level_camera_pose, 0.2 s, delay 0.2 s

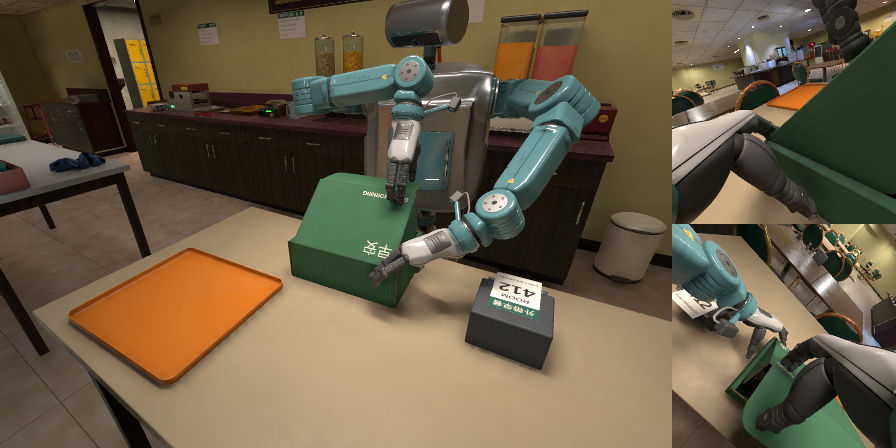R 143 250 667, 10 98 19, -47 21 -85, 78, tips 15 0 125, 21 93 126, 4 93 125. L 113 392 550, -38 85 36, 85 17 49, 96, tips 15 10 124, 21 -104 125, 4 -105 125. Base. Camera 458, -1 45 89, 100 3 0
R536562417510598519453521415078t500500500i500500500m500500500 L528598387462585536585517549096t500500500i500500500m500500500 B500500500

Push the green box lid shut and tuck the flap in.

R535565418504600506453507412078m499500500 L528598388462585536585517549096i501500500
